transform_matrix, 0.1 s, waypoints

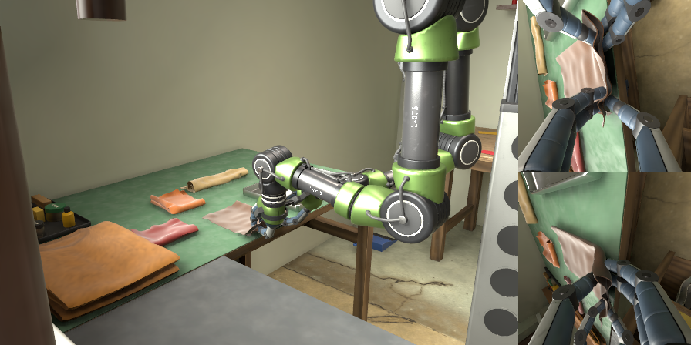R 446 -7 30, 69 1 -72, -72 7 -69, 0, tips 0 -5 147, 12 8 148, -12 7 148. L 469 80 30, 55 -46 -70, -60 37 -71, 0, tips 0 7 146, 12 -6 147, -12 -6 148. Base. Camera -74 1053 534, 46 -83 -30, -87 -48 -1
right matrix: -0.046 -0.718 0.694 0.446 -0.997 0.073 0.009 -0.007 -0.057 -0.692 -0.720 0.030; gripper: 0.000; thumb: 0.000 -0.005 0.147; index: 0.012 0.008 0.148; middle: -0.012 0.007 0.148
left matrix: -0.585 -0.599 0.547 0.469 -0.808 0.368 -0.461 0.080 0.075 -0.712 -0.699 0.030; gripper: 0.000; thumb: 0.000 0.007 0.146; index: 0.012 -0.006 0.147; middle: -0.012 -0.006 0.148
base: 0.000 0.000 0.000

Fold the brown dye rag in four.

right matrix: -0.034 -0.710 0.703 0.458 -0.998 0.059 0.010 -0.010 -0.049 -0.701 -0.711 0.048; thumb: 0.000 0.015 0.136; index: 0.012 -0.009 0.140; middle: -0.012 -0.010 0.140
left matrix: -0.596 -0.594 0.540 0.480 -0.800 0.386 -0.459 0.077 0.065 -0.706 -0.705 0.048; thumb: 0.000 -0.013 0.135; index: 0.012 0.009 0.140; middle: -0.012 0.011 0.139
